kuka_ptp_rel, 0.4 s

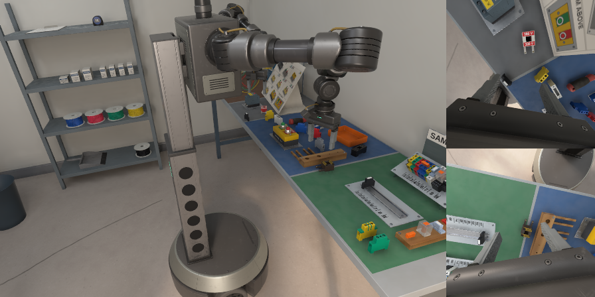R joints 98 53 -119 130 -69 -11 141, 380 -334 156, 0 0 -100, -40 91 0, 80. L joints 102 51 -126 131 -64 -11 -150, 381 336 155, 0 0 -100, 72 -70 0, 80. Torso joints 823. Base. Camera -192 -1201 698, 19 86 -48, 96 -26 -8

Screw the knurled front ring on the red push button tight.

R: PTP_REL {A1 -0.01, A2 -0.31, A3 0.05, A4 -0.20, A5 -0.06, A6 0.15, A7 0.13}
L: PTP_REL {A1 -0.10, A2 0.20, A3 -0.03, A4 -0.40, A5 0.14, A6 0.13, A7 -0.57}
